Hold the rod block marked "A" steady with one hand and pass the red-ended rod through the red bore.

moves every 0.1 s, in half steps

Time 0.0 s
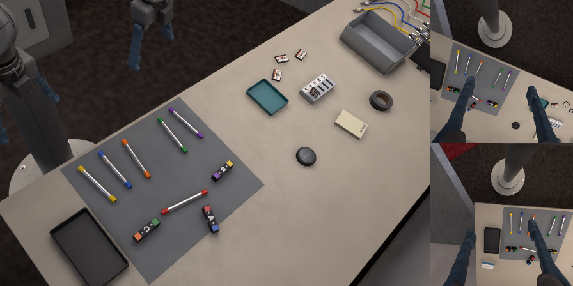C558 R425677365500600500555500584124e370630305 L486673421500600500555500584124e523641489

R500500500500500500491 L500500500500500500494
R505504498500504500500 L503502497500496500500
R514508496500510500482 L509506493500490500487
R528518493500520500500 L521514484499480502500
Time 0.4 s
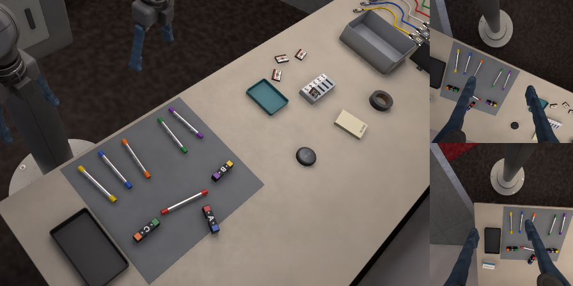C558 R426678364500600500558500582106e371630305 L487674420500600500552500585112e523641489

R544530488500530500487 L530522475499470502486
R557540484500540500500 L542528466497460503500
R566546481500546500490 L546532461497454503494
R571546480500550500500 L549534458497450503500
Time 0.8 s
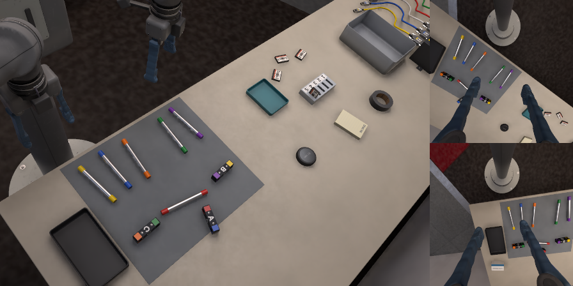C558 R436684362499600500574500567088e376634305 L493678415498600499532502595099e523644488

R571548480500550500491 L551534459497450503493
R571548478499550497500 L551534457495450502500
R571548480499550497491 L551534457495450502493
R573548479499552497500 L549534458495450502500
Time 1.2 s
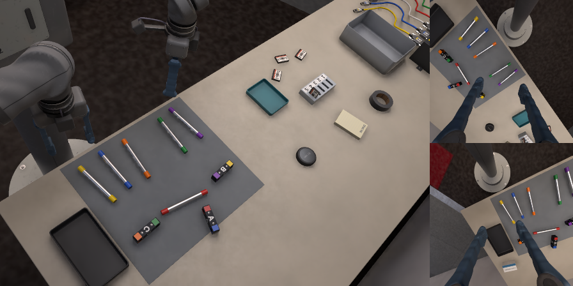C558 R447692359499600500590500543070e383639306 L502684408497600496503504600085e524649486

R572548481498552499491e545542512 L549534456497450503494
R573548479498552499500 L551534459497450503500
R571548480498550499490 L551534457497450501493e504534478
R571548478499550497500 L551534459497448501500
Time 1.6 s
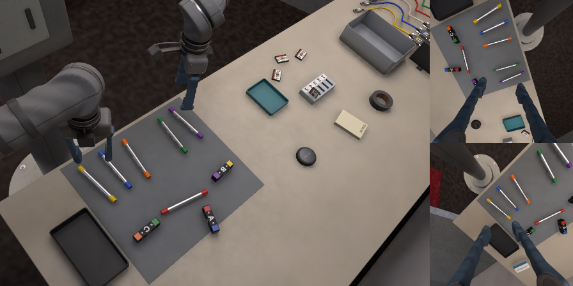C558 R460700356499600500599501514052e391645309 L510690401496600494474505597072e525653483

R571548480499550497491 L551534457497448501494
R571548480501550498500 L551534457495450502500
R572548481501550498491 L551534457495450502493
R573548479499550497500 L551534459495450502500
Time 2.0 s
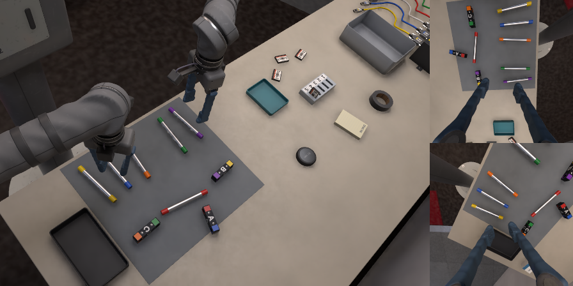C558 R472708353499600501599501485034e398651312 L519695394496600491448506585060e525659478

R571548478499550497496 L551534459497450503494
R571550480498550499500 L551534459497450503500
R571552478498552499500 L549536456497450503493
R572556481499552497500 L551534457496450501500
